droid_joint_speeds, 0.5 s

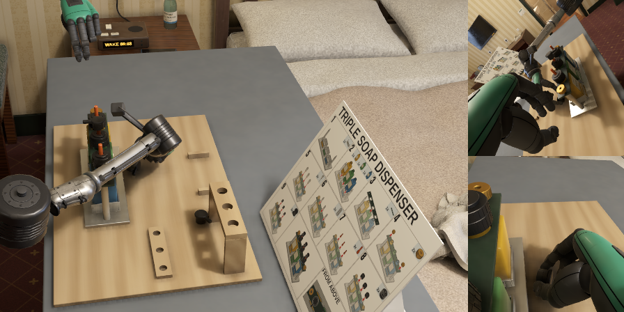R joints 88 15 -76 59 112 -65 -18, 568 77 27, -44 24 -86, 47 88 0, 7, tips 15 30 125, 15 61 126, 6 44 66, -10 42 59, -22 41 53. L joints 109 83 -80 100 139 -75 -63, 473 282 203, 12 -27 -95, -16 94 -29, 20, tips 15 -29 124, 24 -64 126, 6 -64 126, -10 -40 66, -22 -39 60. Torso joints 169. Base. Camera 483 -1174 902, 20 80 -56, 98 -22 4

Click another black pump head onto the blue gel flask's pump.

[0.13, 0.18, -0.02, 0.32, -0.10, 0.04, 0.26, 1.00, 0.002, 0.000, 0.000, 0.000, 0.000, 0.000, 0.000, 0.000, 0.000, 0.000, 0.000, 0.000, 0.000, 0.000, 0.000, 0.00, 0.00, 0.00, 0.00, 0.00, 0.00, 0.00, 0.78, 0.000, 0.000, 0.000, 0.000, 0.000, 0.000, 0.000, 0.000, 0.000, 0.000, 0.000, 0.000, 0.000, 0.000, 0.000, 0.001, 0.000, 0.000, 0.000]
